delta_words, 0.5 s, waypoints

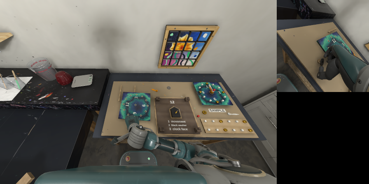R -54 622 171, 0 100 0, -34 0 94, 22, tips 17 21 106, 17 73 108, 6 43 74, -10 40 66, -21 39 60. Base. Head 0 54. Camera 1441, 0 81 59, 100 0 0

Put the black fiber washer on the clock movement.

R down 3 tipaway 0 close 6t501504500i501495500m499500500r500500501l500500500 E500500
